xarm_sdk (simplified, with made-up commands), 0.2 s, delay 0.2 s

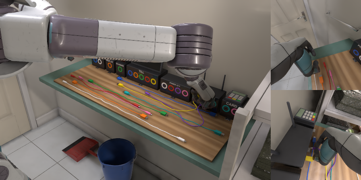R 750 -449 53, 25 18 -95, -14 -96 -22, 0, tips 23 44 133, 28 68 136, 9 56 78. L 558 330 149, 28 4 -96, 9 -100 -2, 11, tips 24 -36 133, 26 -81 135, 8 -54 93. Base. Camera -223 -839 730, 66 55 -51, 64 -77 0
right.set_servo_cartesian([749.7, -448.6, 53.4, -166.8, -12.4, -11.1])
right.set_gripper_position(0)
right.move_thumb(23.2, 43.7, 133.4)
right.move_index(27.6, 67.9, 135.7)
right.move_middle(8.6, 56.1, 77.8)
left.set_servo_cartesian([558.2, 330.4, 149.1, -179.0, -16.3, 4.8])
left.set_gripper_position(81)
left.move_thumb(24.1, -35.9, 133.3)
left.move_index(26.4, -80.6, 135.2)
left.move_middle(8.4, -54.5, 92.7)
base.move(0.0, 0.0, 0.0)

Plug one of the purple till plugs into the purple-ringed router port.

right.set_servo_cartesian([763.7, -448.5, 54.0, -166.9, -12.6, -11.2])
right.move_thumb(25.7, 54.3, 128.3)
right.move_index(29.4, 57.9, 130.5)
right.move_middle(8.6, 56.1, 77.9)
left.set_servo_cartesian([558.3, 330.4, 149.1, -179.1, -16.3, 4.9])
left.set_gripper_position(79)
left.move_thumb(24.3, -36.4, 132.5)
left.move_index(26.4, -80.7, 135.3)
left.move_middle(8.4, -54.5, 92.8)
